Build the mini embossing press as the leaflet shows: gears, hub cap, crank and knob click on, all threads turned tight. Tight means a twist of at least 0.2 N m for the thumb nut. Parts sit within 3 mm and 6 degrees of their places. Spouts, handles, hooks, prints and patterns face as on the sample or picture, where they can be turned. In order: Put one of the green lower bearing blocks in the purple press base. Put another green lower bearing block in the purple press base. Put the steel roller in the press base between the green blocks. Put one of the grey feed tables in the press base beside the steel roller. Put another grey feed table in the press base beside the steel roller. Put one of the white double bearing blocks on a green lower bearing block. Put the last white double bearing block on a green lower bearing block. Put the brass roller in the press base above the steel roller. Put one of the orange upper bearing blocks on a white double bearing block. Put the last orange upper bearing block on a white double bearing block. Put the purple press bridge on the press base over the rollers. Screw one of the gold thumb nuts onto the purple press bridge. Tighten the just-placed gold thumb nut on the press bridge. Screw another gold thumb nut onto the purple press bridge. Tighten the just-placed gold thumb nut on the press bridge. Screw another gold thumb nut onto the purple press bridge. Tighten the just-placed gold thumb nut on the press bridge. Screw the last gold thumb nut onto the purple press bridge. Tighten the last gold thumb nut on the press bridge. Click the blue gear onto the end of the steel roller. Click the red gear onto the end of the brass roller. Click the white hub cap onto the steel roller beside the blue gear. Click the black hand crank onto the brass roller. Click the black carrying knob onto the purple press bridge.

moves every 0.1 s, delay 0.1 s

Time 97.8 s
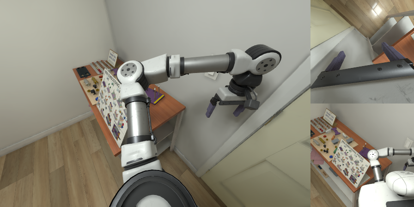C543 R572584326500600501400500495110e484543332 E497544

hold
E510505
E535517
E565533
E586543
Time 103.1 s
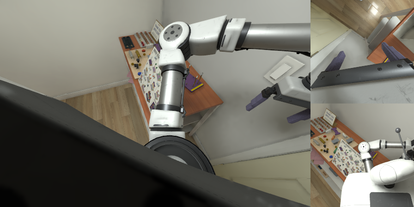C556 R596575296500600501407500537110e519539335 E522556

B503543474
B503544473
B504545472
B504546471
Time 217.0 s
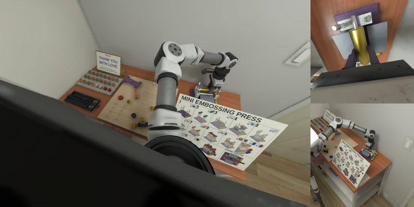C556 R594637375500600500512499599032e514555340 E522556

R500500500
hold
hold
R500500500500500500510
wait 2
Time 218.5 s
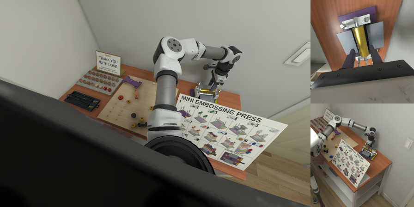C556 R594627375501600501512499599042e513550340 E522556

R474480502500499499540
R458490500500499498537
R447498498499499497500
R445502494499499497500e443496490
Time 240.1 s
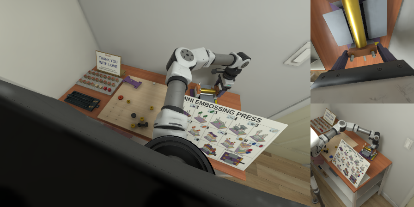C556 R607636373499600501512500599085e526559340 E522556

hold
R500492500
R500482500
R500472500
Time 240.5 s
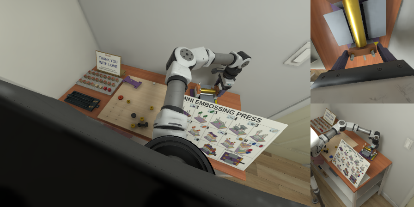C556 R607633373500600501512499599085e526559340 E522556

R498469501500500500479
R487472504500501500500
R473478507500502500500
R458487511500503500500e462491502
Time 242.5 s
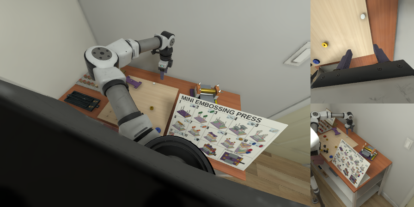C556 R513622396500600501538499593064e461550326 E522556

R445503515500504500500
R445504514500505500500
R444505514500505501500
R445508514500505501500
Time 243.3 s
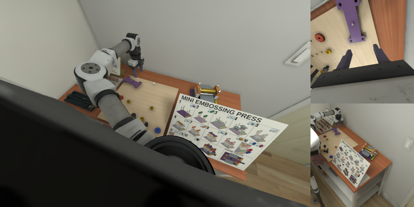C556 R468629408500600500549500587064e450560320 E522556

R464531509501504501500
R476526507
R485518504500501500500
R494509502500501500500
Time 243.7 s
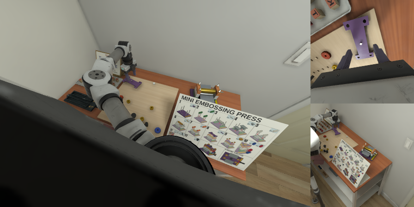C556 R455640411500600500553500585064e451568321 E522556

hold
R499500500
hold
hold
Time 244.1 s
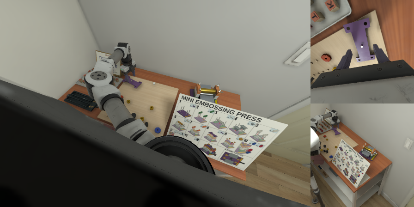C556 R453642411500600500554500584064e452570322 E522556

hold
R500507500
R500514499500499500500
R500520499
R500519499
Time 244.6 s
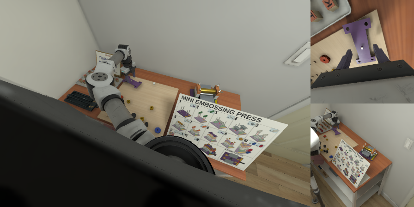C556 R453645411500600500553500585064e452571322 E522556

R500518499
R500515500
R500509500
hold
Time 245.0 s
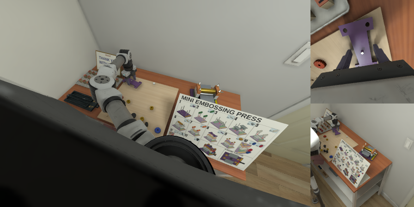C556 R453652411500600500553500585064e452575322 E522556

hold
R500500500500500500466
hold
hold
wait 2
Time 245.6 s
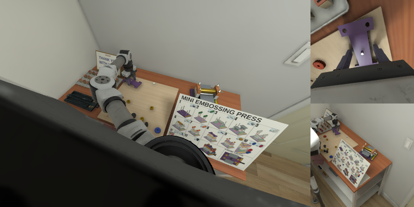C556 R453653411500600500553500585059e452575323 E522556

hold
hold
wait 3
R501492500
R503483499
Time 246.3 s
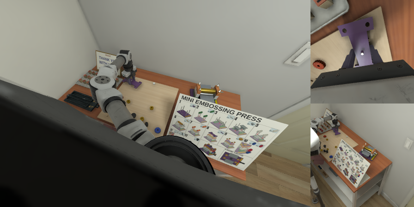C556 R453652411500600500553500585043e452575323 E522556

R513473497500499500500
R525467493500498500500
R536465491500497500500
R541466489500496500500
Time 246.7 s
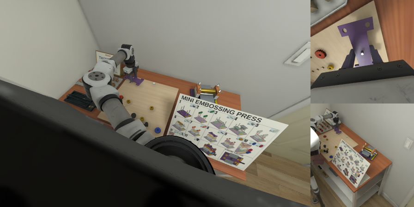C556 R460641409500600501552500586043e450569321 E522556

R545470488500496499500
R548474488500496499500
R550479487499495500500
R552483487499495500500
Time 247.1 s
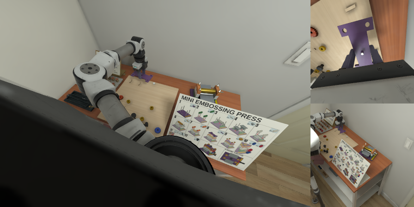C556 R479630404500600501546499589043e450560319 E522556

R553488486500495500500
R553491486500495499500
R553493486500495499500
R554494486500495500500
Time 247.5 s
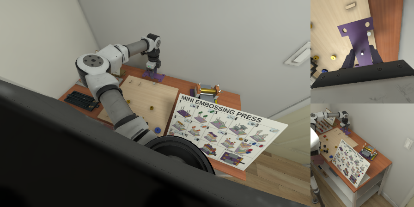C556 R501625398500600501539499592043e454554322 E522556

R554494486500495500500
R554494486500495500500
R554495486499495499500
R554495486500495500500e525499514
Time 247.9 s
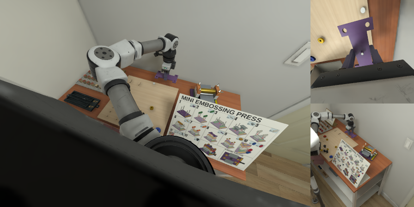C556 R523623393500600501533499595043e462551326 E522556

R553496486500495500500e527499514
R553496486500495500500
R554496486500495499500
R554497486500495499500
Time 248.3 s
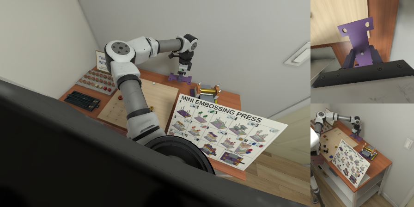C556 R546622387500600500526500597043e473550332 E522556

R554498486500496500500
R553499485500496500500
R554500485500495500500
R553500486500495500500
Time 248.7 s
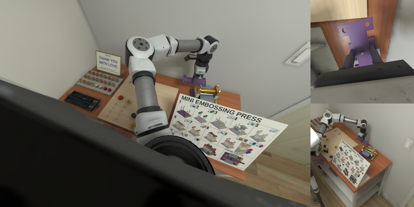C556 R568621381500600500519500598043e488549337 E522556

R550502487500496500500
R544503488500496499500
R533503491
R521502494
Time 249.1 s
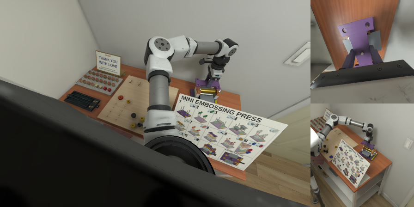C556 R588622376501600500513500599043e505550340 E522556

R510501498
R503500499500499500500
R500500500
hold
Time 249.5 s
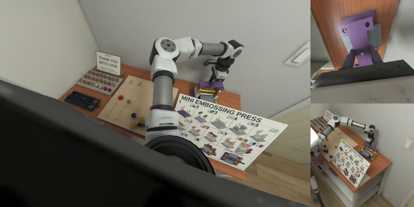C556 R592623375501600500512500599043e510551340 E522556

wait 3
R500499500
hold
hold
R500503500
R500506500
R499507500
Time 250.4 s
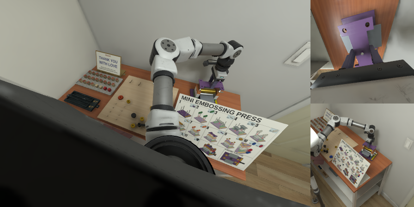C556 R592624375501600500512500599043e510551340 E522556

R500505499
R500504499
R500505500
R500509500
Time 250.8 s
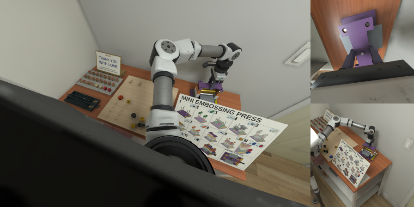C556 R592626375501600500512500599043e510553340 E522556

R500512500
R500511500
R500508500
R500504500
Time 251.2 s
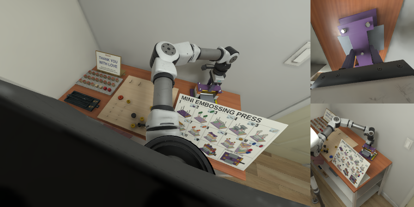C556 R592630375501600500512500599043e510555341 E522556

hold
R500500500
hold
R500500500500500500510
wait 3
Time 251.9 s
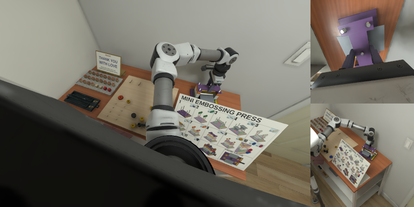C556 R592631375501600500512500599043e510555341 E522556

hold
hold
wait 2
R500492500
R500482500
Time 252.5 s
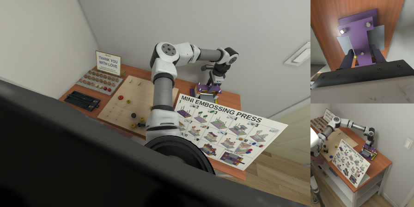C556 R592631375501600500512500599053e510555341 E522556

R499472500
R496468500500500500491
R482473499
R466482498e466488495
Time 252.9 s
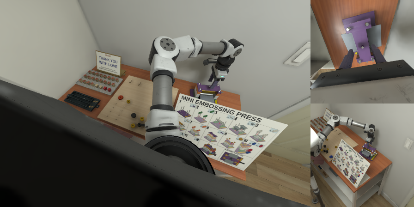C556 R590620375501600500512500599053e509550340 E522556

R451491497500498500500e454491493
R444495496
R441497496499498500500
R441498495499498500500
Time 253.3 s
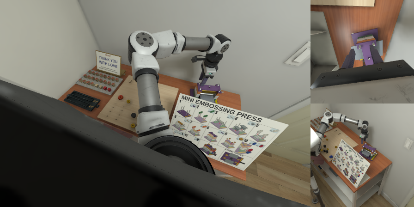C556 R570616373501600501510499599044e492545336 E522556

R441501495499498501500
R442504494500498501500
R443506491
R443507487500498500500
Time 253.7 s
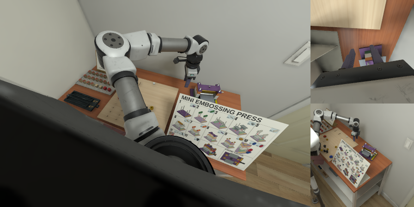C556 R546617371501600501507499600044e471542328 E522556

R444508482499498500500e455501470
R446510479499498500500
R448515476
R451520475500498501500
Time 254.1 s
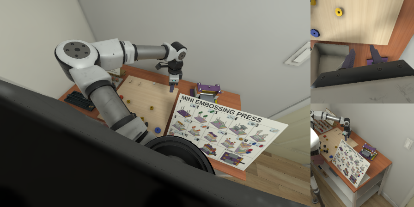C556 R523621363501600500505500600044e452542316 E522556

R454527476500498501500
R457532478500498500500
R462535481499498500500
R468534483
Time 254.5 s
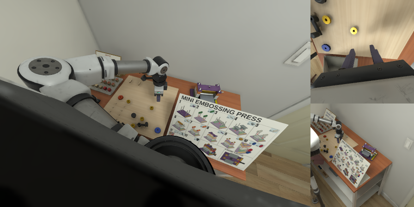C556 R505632354501600500502499600044e439544302 E522556

R477527488500499500500
R485519492
R493510497
hold
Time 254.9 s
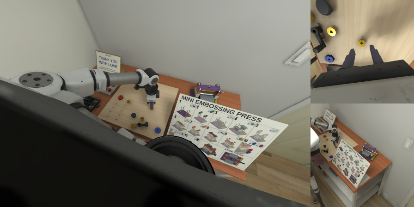C556 R496642349501600500501500600044e433549295 E522556

hold
R500499500
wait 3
R500507500500499501500
R499515500
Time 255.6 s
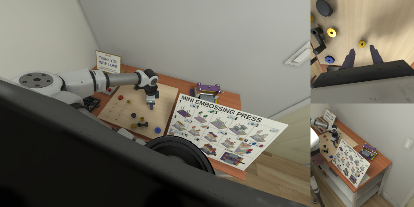C556 R496643349500600500501500600044e433549295 E522556

R500520499500499500500
R500520499e498516504
R500518499
R500515500
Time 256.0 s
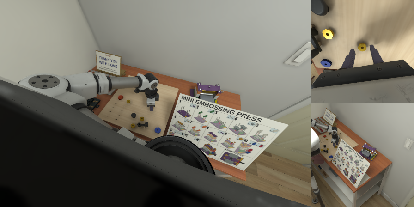C556 R495650349500600500499500600044e433553297 E522556

R500509500
hold
hold
R500500500500500500468
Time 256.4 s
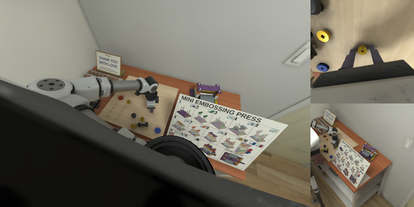C556 R495654349500600500499500600044e432556298 E522556

hold
hold
hold
hold
hold
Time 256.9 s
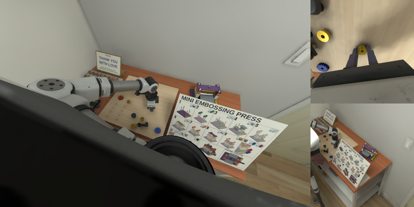C556 R495654349500600500499500600026e432556298 E522556

hold
hold
R501491501
R504482502
R515472507500501500500
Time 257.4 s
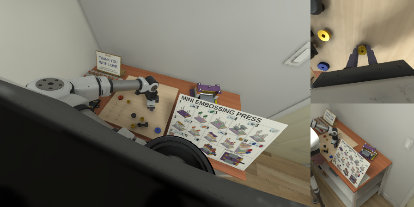C556 R496652349500600500499500600026e433556298 E522556

R527467512500502500500
R536463515500502500500
R539463517500502500500
R542464518500502500500
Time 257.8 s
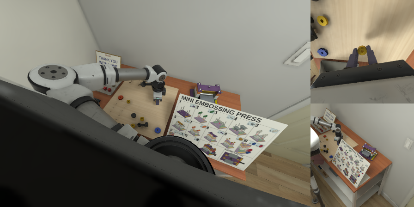C556 R507638354500600500502500600026e438549303 E522556

R545468519500502500500
R548473519500502500500
R550479520500502500500
R551484521500502499500
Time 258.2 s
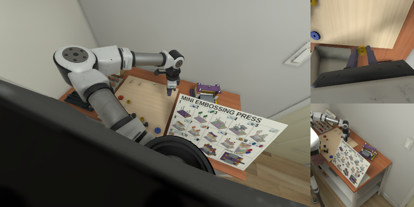C556 R526626362500600500505500600026e450545315 E522556

R552488522500503499500
R553491522
R554493523501502500500
R553495522501502500500
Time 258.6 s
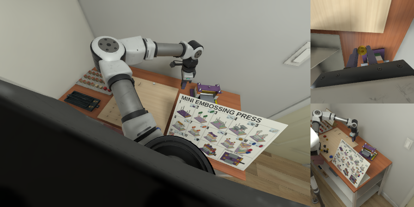C556 R548621371500600500508500600026e467545328 E522556

R553498522501503500500
R550502521
R546504519500502500500
R534504515
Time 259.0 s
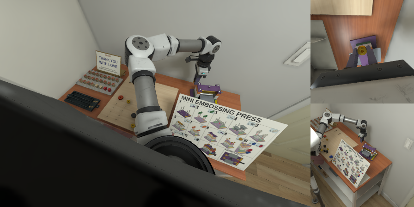C556 R569620380500600500511500599026e488548337 E522556

R521504509
R509502505
hold
hold
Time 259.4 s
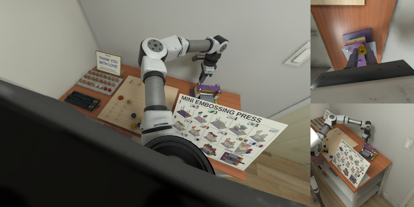C556 R577621383500600500512500599026e499551339 E522556

R500500500
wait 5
R500503500501500500500
R501507500
R500507500
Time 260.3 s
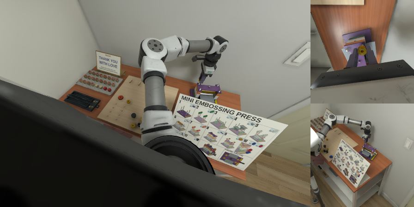C556 R577622383500600501512499599026e499551339 E522556

R500506500
R500505500
R500506500
R500507500
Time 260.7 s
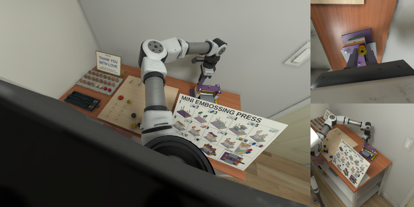C556 R577625383500600501512499599026e499553340 E522556

R500508500
hold
hold
hold
R500501500500522500500
